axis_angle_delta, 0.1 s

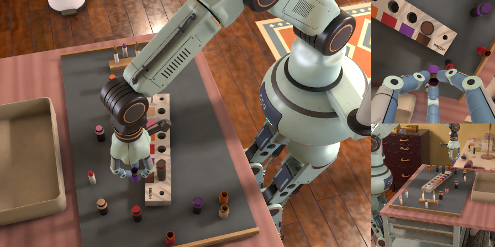R 548 207 153, 0 1 -100, 25 97 1, 14, tips 0 -14 146, 13 7 146, -13 8 147. Base. Camera 596 783 1073, -18 -58 -79, -96 27 2

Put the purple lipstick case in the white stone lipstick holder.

position: -3.8 -3.5 1.4; rotation: 0.00 0.00 1.00 3.5; gripper: 0.0; thumb: 0.0 1.0 -0.5; index: -1.4 -0.8 -0.8; middle: 1.4 -0.7 -0.8
